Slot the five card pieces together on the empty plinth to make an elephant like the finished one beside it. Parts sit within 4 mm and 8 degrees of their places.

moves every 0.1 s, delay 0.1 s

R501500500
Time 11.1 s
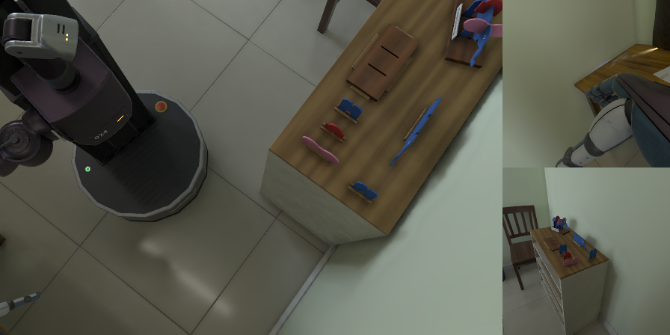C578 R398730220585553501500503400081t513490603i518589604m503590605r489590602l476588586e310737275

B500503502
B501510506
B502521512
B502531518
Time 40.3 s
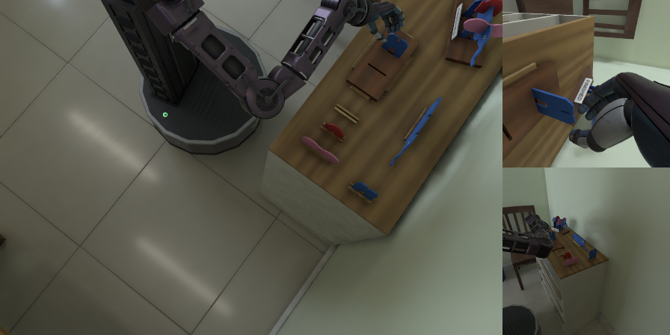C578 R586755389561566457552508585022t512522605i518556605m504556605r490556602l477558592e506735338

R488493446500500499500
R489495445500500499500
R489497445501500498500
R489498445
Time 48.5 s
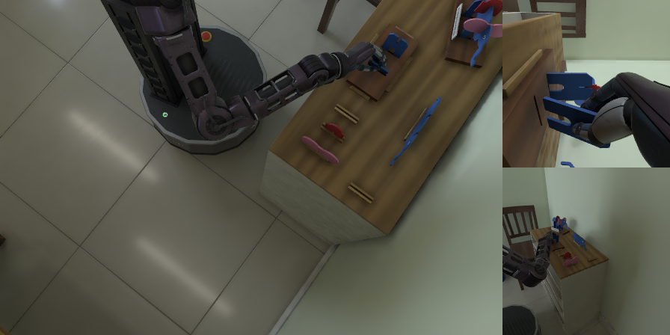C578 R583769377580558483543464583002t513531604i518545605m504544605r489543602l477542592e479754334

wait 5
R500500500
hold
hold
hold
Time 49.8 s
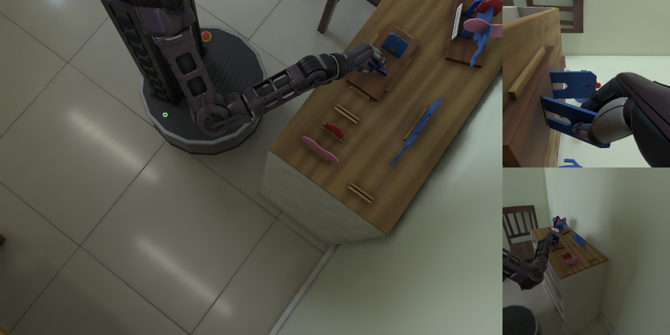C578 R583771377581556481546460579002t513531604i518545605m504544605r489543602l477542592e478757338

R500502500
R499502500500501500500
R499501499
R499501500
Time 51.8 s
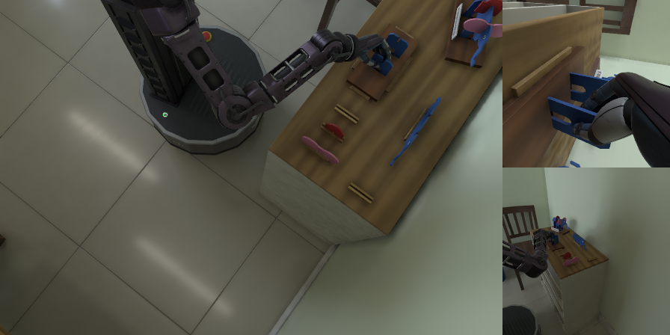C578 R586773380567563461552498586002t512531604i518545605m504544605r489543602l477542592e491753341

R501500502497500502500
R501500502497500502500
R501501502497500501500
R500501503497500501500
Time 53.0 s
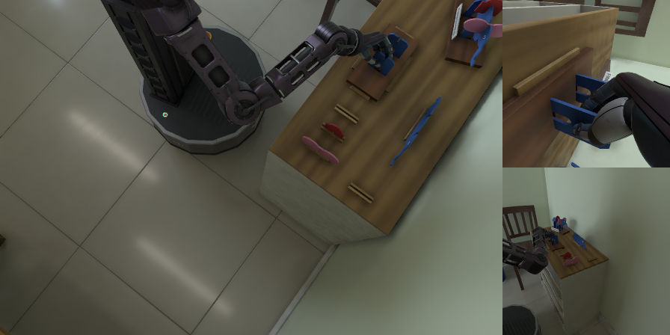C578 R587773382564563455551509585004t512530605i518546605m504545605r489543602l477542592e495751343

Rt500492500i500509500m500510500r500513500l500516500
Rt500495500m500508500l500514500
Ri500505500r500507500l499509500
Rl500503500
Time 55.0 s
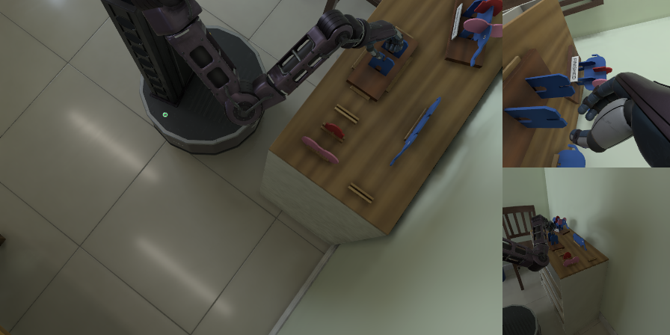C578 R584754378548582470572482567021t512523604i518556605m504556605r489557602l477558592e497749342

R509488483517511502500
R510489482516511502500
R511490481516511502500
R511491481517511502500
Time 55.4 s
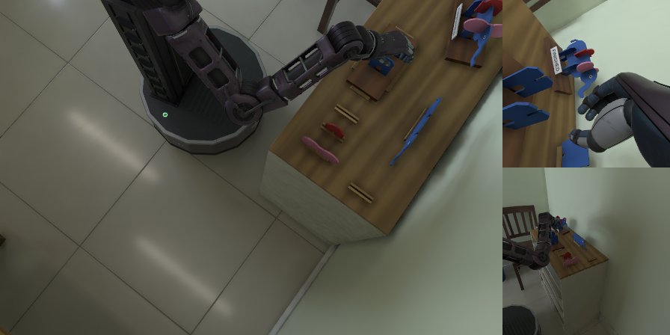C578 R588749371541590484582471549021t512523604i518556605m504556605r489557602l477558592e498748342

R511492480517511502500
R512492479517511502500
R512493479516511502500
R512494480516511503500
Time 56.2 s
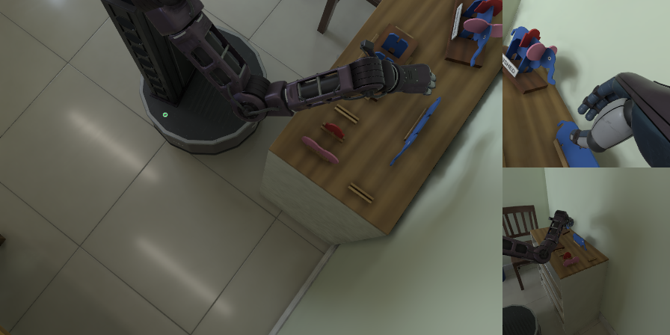C578 R598745355533593517594465506021t512523604i518556605m504556605r489557602l477558592e503745343

R511501481516511502500
R511502481516511502500
R510503482517511502500
R509505483517511502500
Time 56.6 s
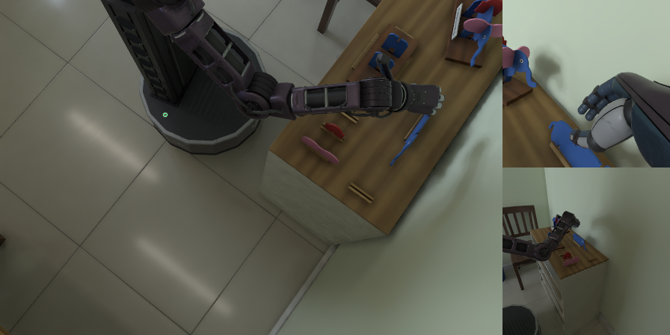C578 R603746347533588534594471483021t512523604i518556605m504556605r489557602l477558592e506742344

R508507484516512502500
R508508486516512502500e502493496
R507510487517511502500e501494495
R506512487516511502500
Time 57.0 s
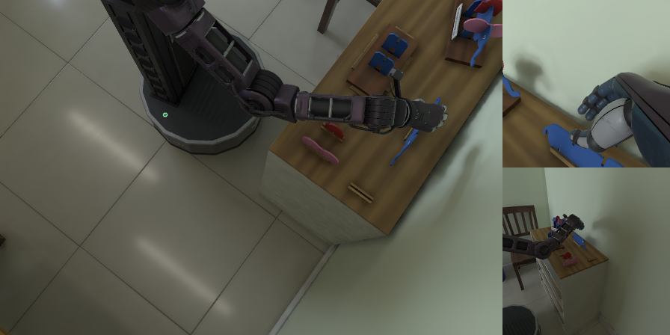C578 R607749341537580548591481463021t512523604i518556605m504556605r489557602l477558592e507740344

R505514490517511503500
R504514493516511503500
R503516494514510502500
R501516496510507501500
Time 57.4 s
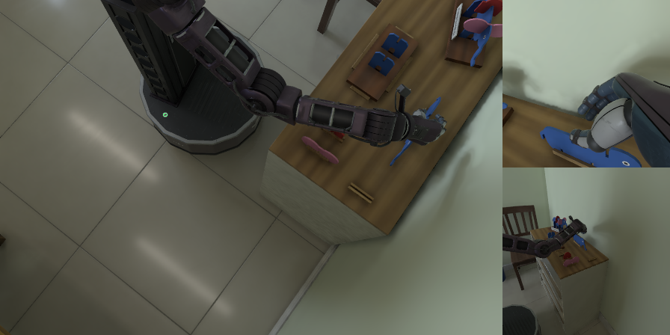C578 R609754337541569560584496447021t512523604i518556605m504556605r489557602l477558592e509739345

R501515498505504501500
R500513500
R500509501500501500500
hold
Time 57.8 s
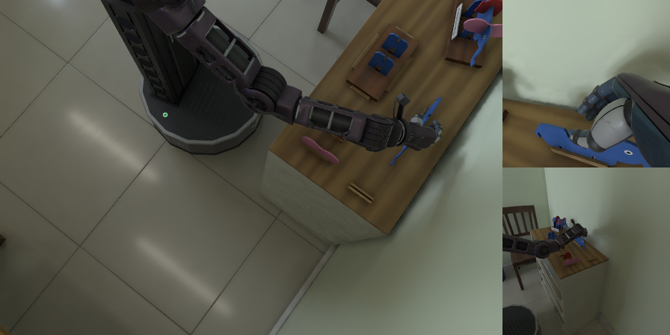C578 R610760336544565562582500442021t512523604i518556605m504556605r489557602l477558592e509740346

hold
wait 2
R501506502
R503513503t500503500i500497500m500497500r500497500l500497500
R504517504500501499500t501504499i500499500m500499500
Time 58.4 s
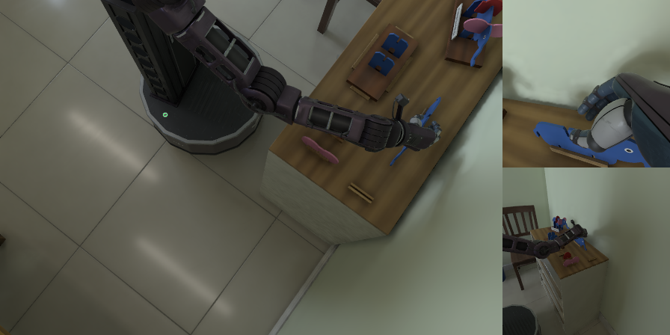C578 R610761336544565562581500442021t512523604i518556605m504556605r489557602l477558592e509741347

R503516505t500502500i500498500m500498500
R502513505t501503500
R501508503t500498500i500501500m500501500
R500504502t500502500i500499500m500499500
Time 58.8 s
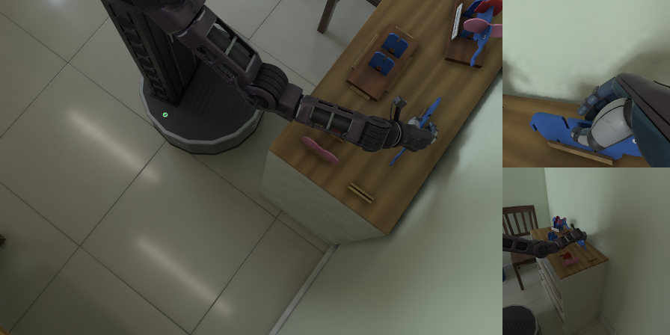C578 R611768338545564562581500441015t513526604i518554605m504554605r489554602l477556592e510741349

Rt500499500
Rm500499500
R500499501t500504500i500496500m500495500r500495500l500494499
Rt500504500
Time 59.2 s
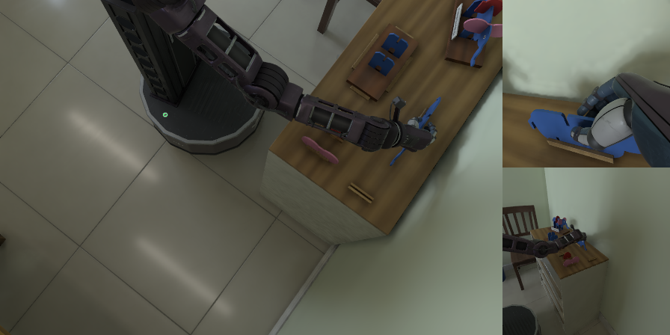C578 R611769338545564562581500441015t513526604i518553605m504553605r489554602l477556592e510741349

Rt500504500i500496500m500495500r500495500l500494500
Rt500504500i500496500m500495500r500495500l500495500
Ri500496500m500495500r500495500l500495500
Rt500504500i500495500m500495500r500495500l500495500
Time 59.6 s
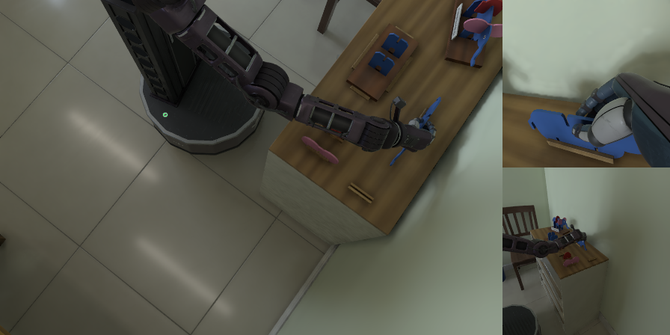C578 R611769338545564562581500441005t513530604i518548605m504547605r489548602l477548592e510741349

Rt500499500i500495500m500500499r500496500l500497500
Rt500503499i500499499m500499499r500499500l500496500
Rt500505498r501498499
R500496501t500506498m500498500l500499500
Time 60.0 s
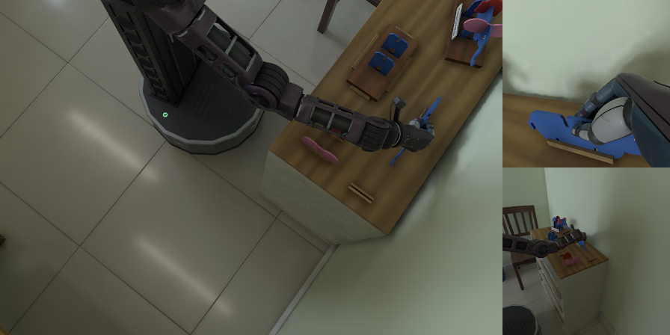C578 R611769338545564562581500441002t513530605i518544605m503545605r489544603l477544592e510741349

R500493501l501499500
R499489501i500499500r500499500
R499486502l501498499
R499483502
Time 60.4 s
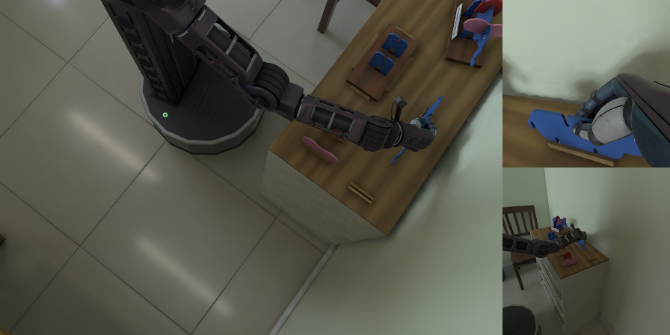C578 R612767338545564562581500441002t513531604i518545605m503544605r490544603l476543593e510741349

R499481501r500498499
R499484501
R500488501
hold
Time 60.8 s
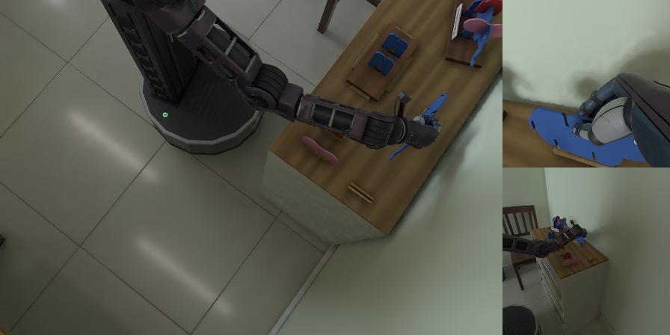C578 R611761338545564562581500441001t513531604i518546605m503544605r489543602l477541591e510740348

R500497501
hold
hold
hold
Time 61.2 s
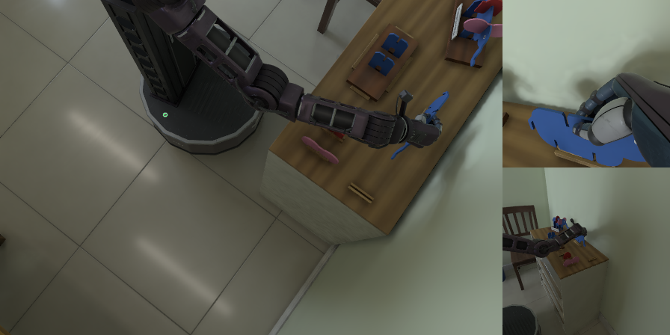C578 R612759338545564562581500441001t513531604i518546605m503544605r489543602l477541591e510740348

R497494506
R495488511499499499500
R491482519498499498500e487511496
R487478528497499498500e484514495
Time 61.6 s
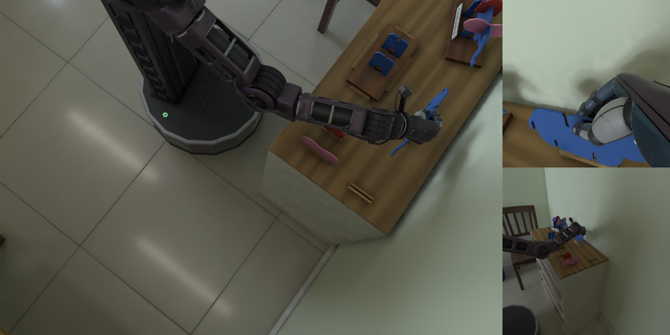C578 R610756340545564562581499442001t513531604i518546605m503544605r489543602l477541591e509741348

R482478538497498498500
R480478543498498497500
R479480546498498497500e485515501
R479482548498498498500e487512501
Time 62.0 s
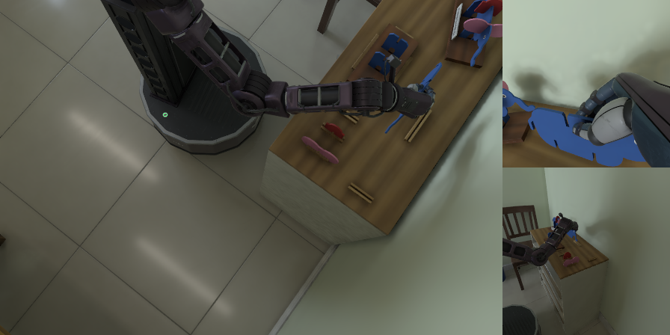C578 R603748354547565560582493443001t513531604i518546605m503544605r489543602l477541591e502748348

R478485548498498498500
R479486546499498498500e493511506
R482490541498498498500e494506501
R485494534498498498500e495505502
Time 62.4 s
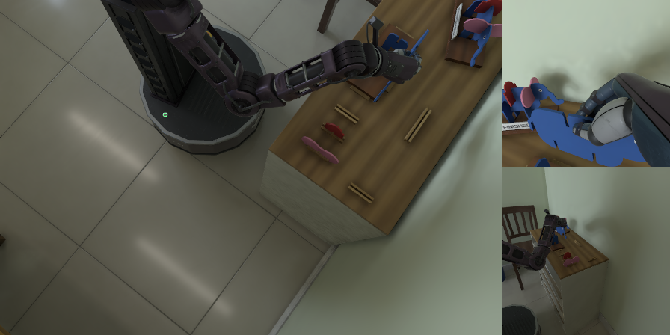C578 R594742372548565559583489445001t513531604i518546605m503544605r489543602l477541591e498753349

R488499526
R492503519500499499500
R496506511
R498507505
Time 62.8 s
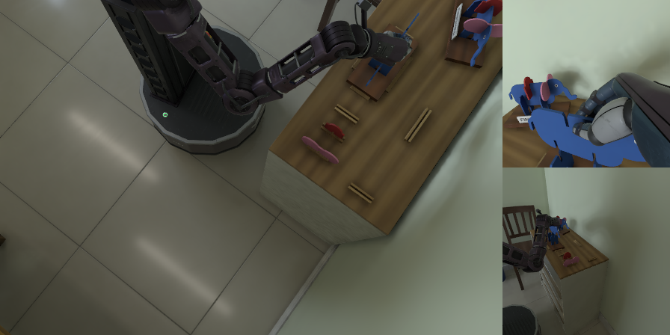C578 R590742382549565559583487446001t513531604i518546605m503544605r489543602l477541591e496756351

hold
R500502501
hold
hold
hold
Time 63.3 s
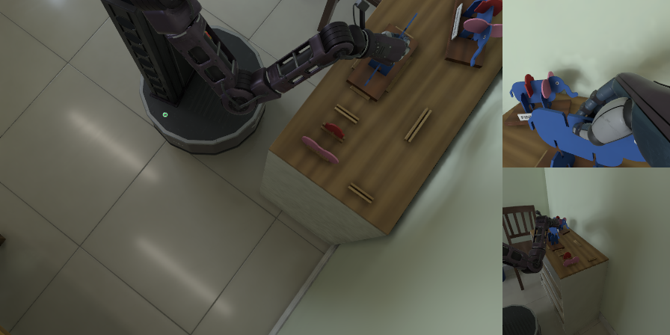C578 R590743382548565559583487446001t513531604i518546605m503544605r489543602l477541591e495757352

R499502501499500500500
R499505501499500499500
R500508501
R500508501t500504499i499497499m500498499
R500510501
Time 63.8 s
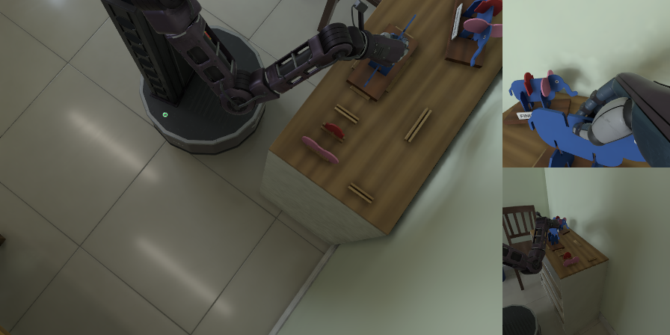C578 R589745382549565558583486446001t513531604i518546605m503544605r489543602l477541591e494758352

R500511501
R500510502
R499508501
R499506501
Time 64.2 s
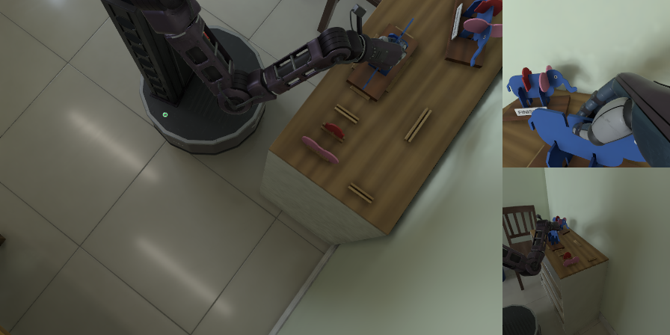C578 R590750382549565558583486446001t513531604i517545605m503544605r489543602l477541591e492760353

R500505501
R500505501
R500505502
hold
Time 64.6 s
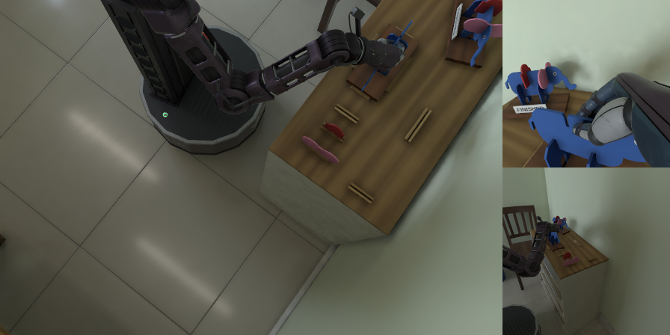C578 R590752382549565558583486446001t513531604i517545605m503544605r489543602l477541591e491760353

hold
hold
R500502501
R500504500501499501500
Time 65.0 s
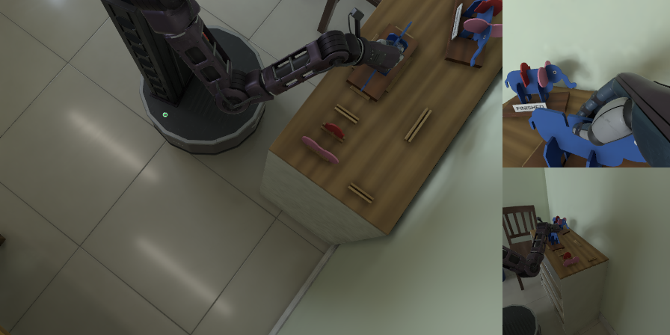C578 R589753382549565558583486446001t513531604i517545605m503544605r489543602l477541591e491761353

R500506500
R500506500
R500506501
R500505502t500503499i500498499m500499499
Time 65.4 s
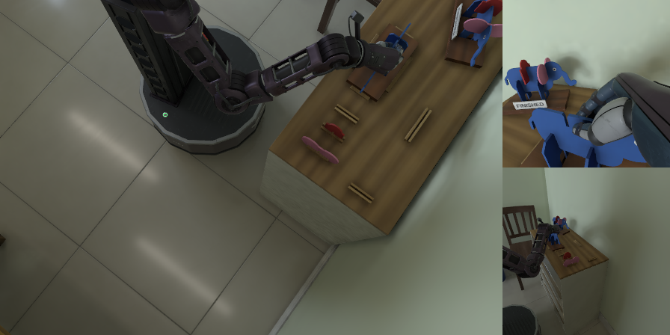C578 R590755382548565559584487447001t513531604i517545605m503544605r489543602l477541591e490761353

Rt500501500i500499500m500499500
Rt500499500i500501500m500501500r500501500l500501500
Rt500497500i500503500m500503500r500504500l500503500
Rt500495500i500506500m500506500r500506500l500504500
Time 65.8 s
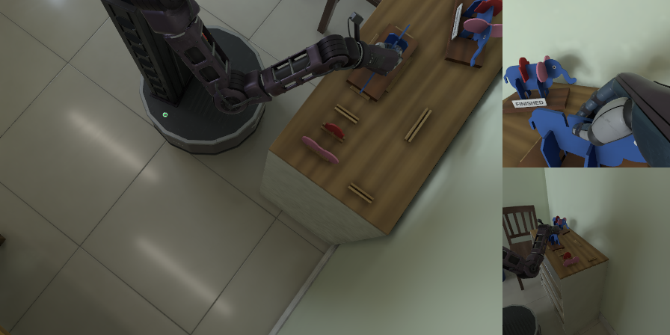C578 R590757382548565559584487447003t513530605i517546605m503544605r489543602l477542591e490761354

Rt500492500i500509500m500511500r500513500l499515501
Rt500494500i500508500l499513500
Rt500497500m500506500l500509500
Rl500504500
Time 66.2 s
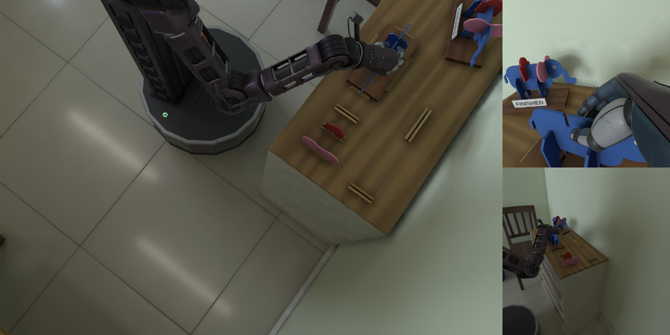C578 R590756382548565559584487447019t512523605i517554605m503554605r489554602l477554592e490761354

hold
R500499501
R500494501
R499488500
R498481499499499500500
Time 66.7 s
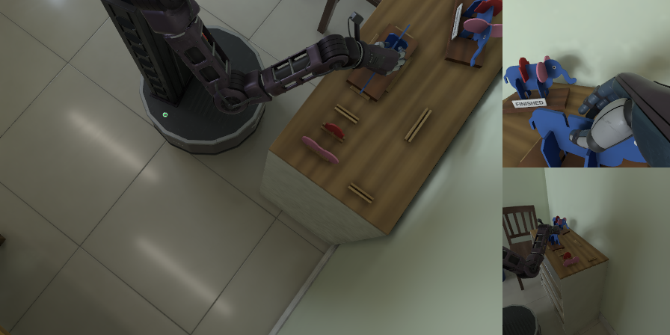C578 R590756382548565559584487447021t512522605i517556605m503556605r489557602l477558592e490761353

R497477497497498500500
R495480496492496499500
R494487495488493499500
R493492495485491498500
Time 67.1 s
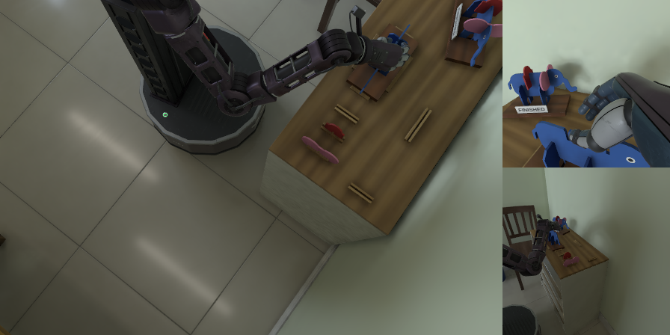C578 R589748381547567557585484450021t513522605i517556605m503556605r489557602l477558592e492758350

R492494493483491498500
R489495492482490498500
R488496490482490498500
R487498489483490499500
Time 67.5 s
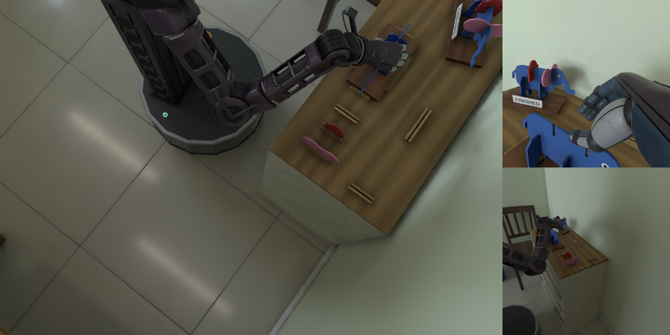C578 R585746377542578546590471466021t512522605i517556605m503556605r489557602l477558592e492753342

R486499488483490499500
R485501488483490498500
R485503487483490498500
R484504486483490498500
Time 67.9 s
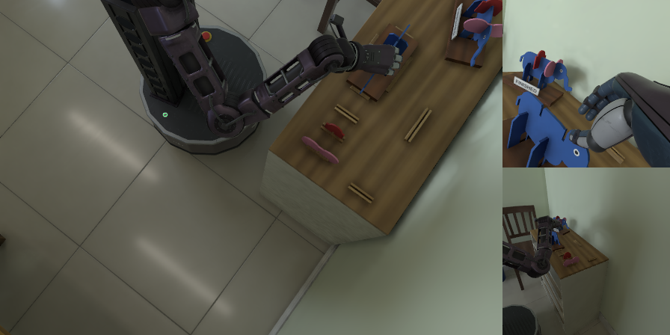C578 R580746371540586532592463486021t512522605i517556605m503556605r489557602l477558592e487749334

R484504485483490498500
R483506485483490499500
R483507486483490499500
R482507485483490498500
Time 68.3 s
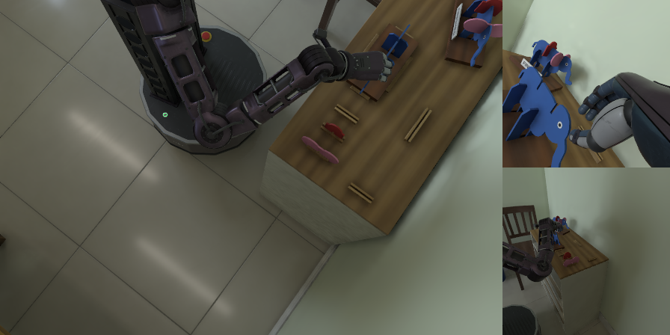C578 R573748364539591516591459509021t512522605i517556605m503556605r489557602l477558592e480744326

R482508485483490498500
R483509485483490499500e478485484
R483510486483491499500e479485486
R484510486483491498500
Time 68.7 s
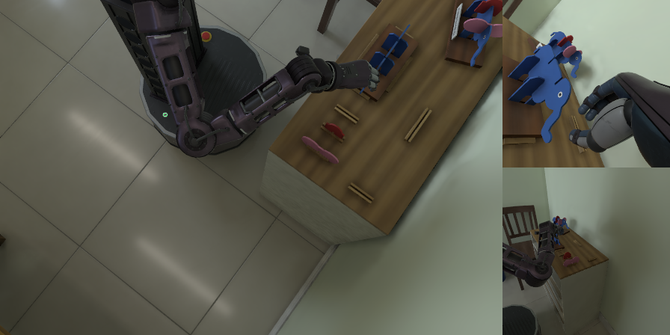C578 R566752357541591500587461531021t512522605i517556605m503556605r489557602l477558592e472739319

R483512486483490498500
R484511486483490499500
R484512487483490499500
R486512488483490498500
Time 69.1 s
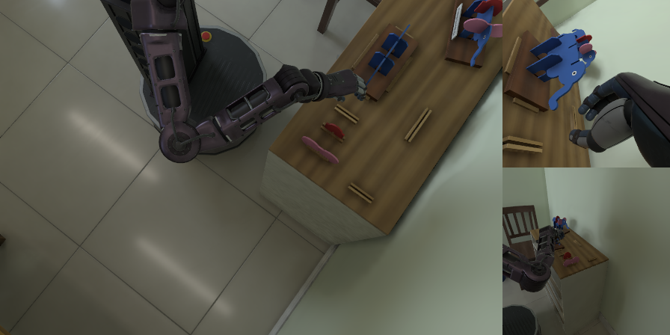C578 R560756350545588484580468551021t512522605i517556605m503556605r489557602l477558592e464734315

R487512489483490498500
R488512490483491499500
R489512492483491499500
R490512493483490498500
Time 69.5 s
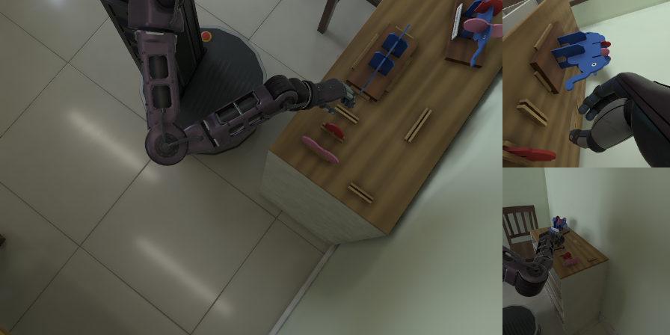C578 R555761345551581470571480567021t512522605i517556605m503556605r489557602l477558592e457730312

R492511494484490498500
R494509496486492499500
R496508498488494499500
R497507499492496499500
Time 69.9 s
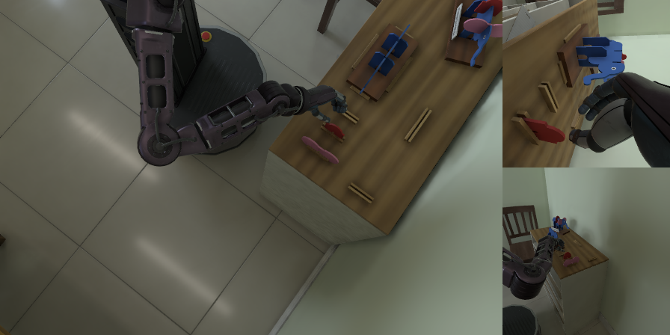C578 R552765341557572460561495579021t512522605i517556605m503556605r489557602l477558592e454728312

R498507499496498500500
R499505500
R500502501499500500500
hold
